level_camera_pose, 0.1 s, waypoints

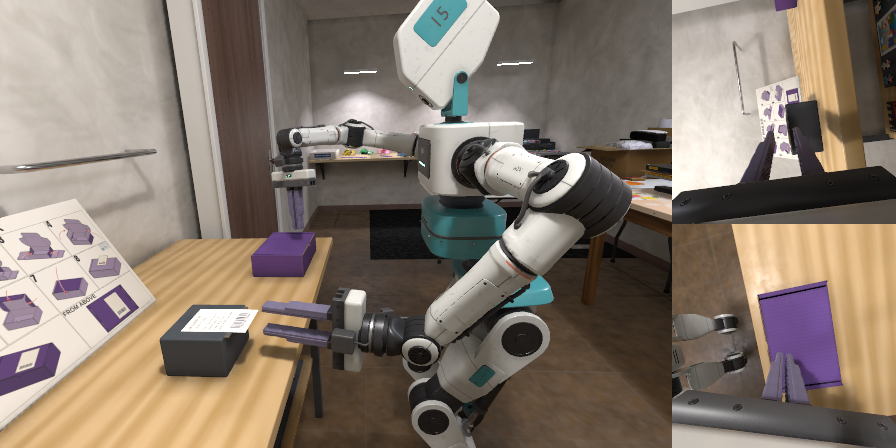R -128 292 1051, 4 99 -12, -91 9 42, 5. L -128 326 562, -97 -4 25, -4 100 1, 34. Base. Camera 1206, -1 27 96, 100 4 0
R468573513504599488409509542005 L468581390403496525496600501034 B500500500

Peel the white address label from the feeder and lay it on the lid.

R466572514503599484417512555000
